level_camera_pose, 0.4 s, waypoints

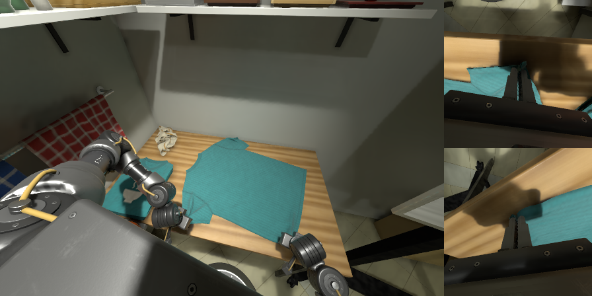R 290 748 151, 12 95 28, -88 -3 47, 3. L -175 738 240, 10 97 24, -92 0 39, 4. Base. Head 23 46. Camera 775, 0 72 70, 100 0 0
R573687288512595528412497547003 L456684310510597524408500539004 B500500500 E500500

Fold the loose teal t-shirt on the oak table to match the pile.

R573688287512595528408500539000 L456688308510597523408500540006 E499500
